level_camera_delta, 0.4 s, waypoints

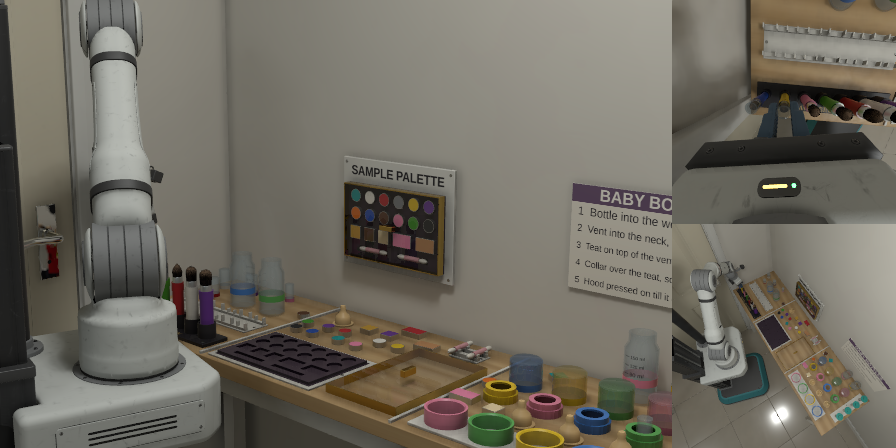R -403 486 1955, 11 98 18, 83 0 -56, 17. Base. Camera 613, 0 21 98, 100 0 0

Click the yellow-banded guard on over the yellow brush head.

R500514500499500500493
